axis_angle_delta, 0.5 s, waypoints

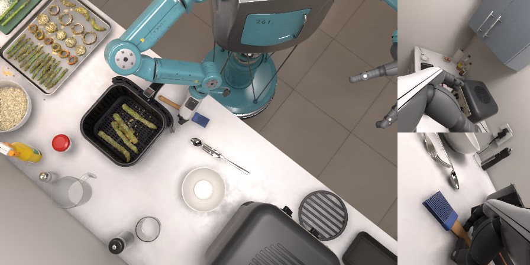R 339 -318 -3, -15 -21 -97, 80 -60 0, 8, tips 17 30 106, 18 62 107, 6 44 65. L 483 81 520, 45 -86 -26, -82 -51 25, 96, tips 15 12 123, 21 -106 124, 4 -106 125. Camera 639 -305 1221, -18 2 -98, 10 99 0

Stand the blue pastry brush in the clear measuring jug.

right position: 2.8 3.8 0.5; rotation: -0.08 0.85 -0.51 0.1; gripper: 0.4; thumb: 0.0 0.2 -0.1; index: 0.0 -0.4 -0.1; middle: 0.0 0.1 -0.2
left position: 0.0 0.0 0.0
